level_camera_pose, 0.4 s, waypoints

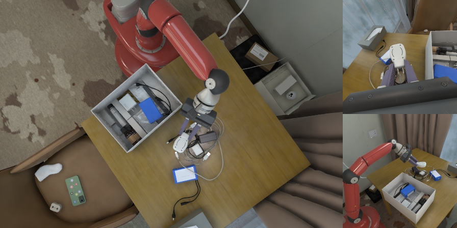R 59 870 -5, -37 62 -70, -88 1 47, 26. Camera 1050, 1 100 7, 100 -1 0
R515718249463562430412501547026

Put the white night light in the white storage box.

R485718272445571457439501579000
